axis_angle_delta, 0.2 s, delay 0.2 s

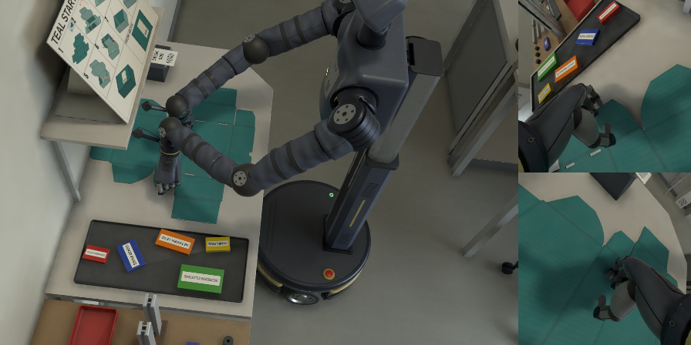R 584 -17 8, 0 29 -96, 2 -96 -29, 23, tips 17 21 106, 16 74 108, 6 43 74, -10 40 66, -21 39 59. L 581 182 23, 0 -23 -97, 1 -97 23, 23, tips 17 -21 106, 16 -75 109, 6 -43 74, -9 -40 66, -22 -40 59. Base. Camera 329 1092 1531, -3 -55 -83, -99 -10 10

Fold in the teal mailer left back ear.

right position: -0.1 0.1 -0.7; rotation: 0.91 0.41 0.06 1.0; gripper: 2.4; thumb: 0.0 0.0 0.0; index: -0.1 0.3 0.2; middle: 0.0 0.0 0.0; ring: 0.0 0.0 0.0; little: -0.1 0.0 -0.1
left position: 0.1 -0.8 1.5; rotation: -1.00 -0.02 0.00 4.3; gripper: 1.9; thumb: 0.0 0.1 0.0; index: 0.1 0.8 -0.2; middle: 0.0 0.0 0.0; ring: 0.0 0.0 0.0; little: 0.0 0.0 0.0
base: 0.0 0.0 0.0
